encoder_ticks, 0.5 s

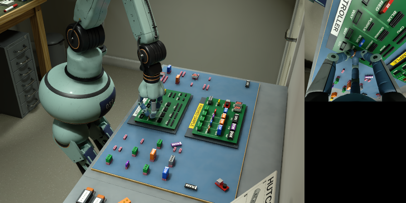R joints 24 14 130 7 29 -31, 311 -146 913, 0 0 -100, 100 2 0, 3, tips 0 -12 148, 7 5 146, -7 5 145. Torso joints 269. Base. Camera 677 -1129 1684, -29 78 -56, 94 35 1
2321,2203,3529,2123,2379,1701,3,0,-12,148,7,5,146,-7,5,145,269,0,0,2048

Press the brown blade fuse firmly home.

2320,2210,3529,2124,2373,1700,0,0,-2,143,-3,-2,140,0,0,141,269,0,0,2048
